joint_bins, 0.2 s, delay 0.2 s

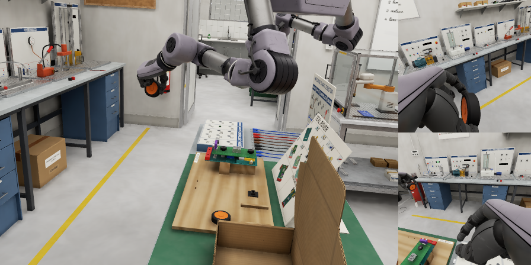R joints 4 50 108 99 -82 -11, 400 -309 427, -40 47 -79, 76 65 0, 0, tips 15 37 124, 21 56 125, 5 43 74, -11 40 66, -27 38 59. L joints -38 10 136 -6 -47 51, 332 292 361, 36 -30 -88, -83 -53 -16, 32, tips 14 -16 124, 24 -80 125, 5 -45 63, -12 -43 56, -28 -40 51. Torso joints 789. Base. Camera -646 940 597, 71 -63 -31, -65 -76 6

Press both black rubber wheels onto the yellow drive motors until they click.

128 128 128 128 128 128 0 128 128 128 128 128 128 128 128 128 128 128 128 128 128 128 131 131 126 123 142 111 46 128 128 128 128 128 128 128 128 128 128 128 128 128 128 128 128 128 128 128
